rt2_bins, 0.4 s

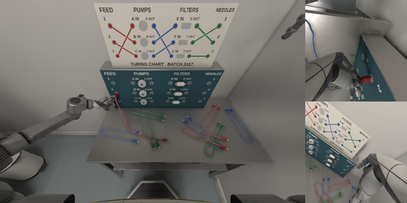R 411 -383 612, 0 0 -100, 100 0 0, 73, tips 9 -10 133, 17 112 134, 7 47 80, -11 44 71. L 664 275 176, 64 -75 17, 5 26 96, 0, tips 17 -40 136, 17 -58 136, 7 -47 79, -11 -44 70. Base. Head 0 46. Camera 134 0 687, 69 0 -72, 0 -100 0

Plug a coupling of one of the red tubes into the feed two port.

0 128 128 128 128 128 128 73 128 128 128 128 128 128 128 128 128 128 128 128 132 129 129 128 128 128 254 130 118 120 131 138 119 128 128 125 128 128 126 128 128 128 128 128
